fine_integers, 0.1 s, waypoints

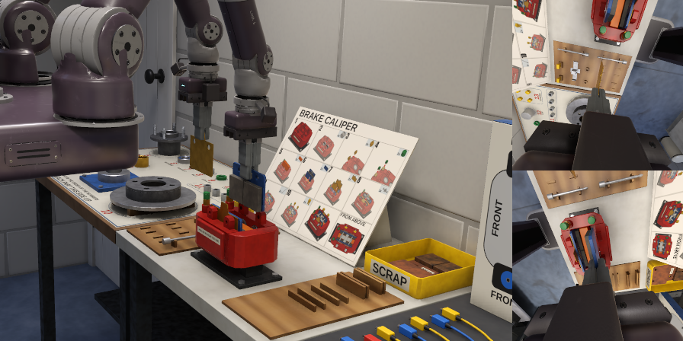R 440 -12 194, 0 0 -100, 100 0 0, 5. L 433 173 237, 0 0 -100, -100 0 0, 1. Base. Camera -314 -1185 557, 53 81 -25, 84 -54 4
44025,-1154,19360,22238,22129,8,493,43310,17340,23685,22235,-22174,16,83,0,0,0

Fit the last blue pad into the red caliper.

43912,-1207,16995,22133,22086,103,0,43288,17370,23712,22319,-22101,-31,0,-15,3,-1
